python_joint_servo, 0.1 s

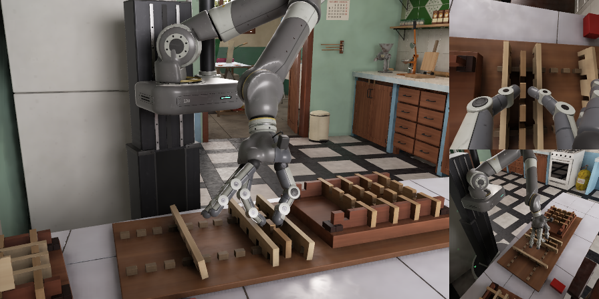R joints -57 63 -60 131 107 40 5, 556 -38 61, 40 -19 -89, -26 -96 8, 14, tips 0 -20 176, 30 124 157, 0 17 178, -30 124 157. Torso joints 861. Base. Camera 1189 -522 415, -83 50 -26, 51 86 0
arm.servo_j([-0.994, 1.104, -1.054, 2.290, 1.873, 0.698, 0.082])
arm.gripper.move(0.014)
arm.move_thumb(0.000, -0.020, 0.176)
arm.move_index(0.030, 0.124, 0.157)
arm.move_middle(0.000, 0.017, 0.178)
arm.move_ring(-0.030, 0.124, 0.157)
torso.move(0.861)
base.move(0.000, 0.000, 0.000)

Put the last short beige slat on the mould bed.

arm.gripper.move(0.018)
arm.move_thumb(0.000, -0.023, 0.176)
arm.move_middle(0.000, 0.021, 0.178)
arm.move_ring(-0.030, 0.124, 0.158)
